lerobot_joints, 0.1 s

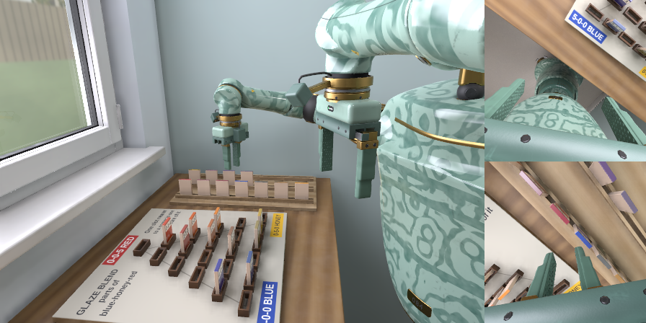R joints 118 96 -92 106 -134 128 21, 380 -536 142, 1 0 -100, -84 -54 -1, 28. L joints 140 11 -86 109 -87 107 -120, 328 -14 275, 0 0 -100, -7 -100 0, 110. Torso joints 228. Base. Camera 611 428 466, -25 -92 -31, -96 28 -4
{"right_j1.pos": 118.2, "right_j2.pos": 96.2, "right_j3.pos": -91.9, "right_j4.pos": 105.8, "right_j5.pos": -134.1, "right_j6.pos": 128.4, "right_j7.pos": 21.0, "right_grip.pos": 26, "left_j1.pos": 139.6, "left_j2.pos": 11.3, "left_j3.pos": -85.8, "left_j4.pos": 109.3, "left_j5.pos": -86.6, "left_j6.pos": 107.3, "left_j7.pos": -119.6, "left_grip.pos": 100, "t1.pos": 228.5, "forward.pos": 0.0, "left.pos": 0.0, "turn_left.pos": 0.0}

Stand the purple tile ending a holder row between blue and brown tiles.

{"right_j1.pos": 115.2, "right_j2.pos": 101.5, "right_j3.pos": -88.1, "right_j4.pos": 103.1, "right_j5.pos": -136.8, "right_j6.pos": 130.2, "right_j7.pos": 2.5, "right_grip.pos": 26, "left_j1.pos": 139.6, "left_j2.pos": 11.3, "left_j3.pos": -85.8, "left_j4.pos": 109.3, "left_j5.pos": -86.6, "left_j6.pos": 107.3, "left_j7.pos": -119.6, "left_grip.pos": 100, "t1.pos": 228.5, "forward.pos": 0.0, "left.pos": 0.1, "turn_left.pos": 0.0}
